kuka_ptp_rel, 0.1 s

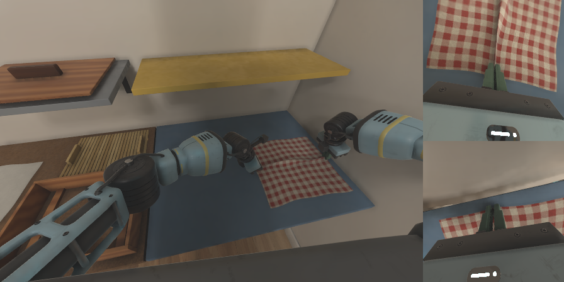R joints 105 60 -108 72 -108 69 -75, 530 -565 16, 4 -35 -94, -100 -10 0, 6. L joints 91 -14 -92 50 -94 45 -27, 503 -243 17, 6 -59 -80, -100 -8 -1, 2. Torso joints 439. Base. Head -6 47. Camera 174 -7 550, 68 -7 -73, -10 -100 0

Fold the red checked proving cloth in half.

R: PTP_REL {A1 0.46, A2 0.35, A3 0.11, A4 0.56, A5 -0.05, A6 0.52, A7 -0.01}
R: GRIP(0.0)
L: PTP_REL {A1 0.46, A2 0.28, A3 -0.01, A4 0.85, A5 -0.14, A6 0.21, A7 0.77}
L: GRIP(0.0)
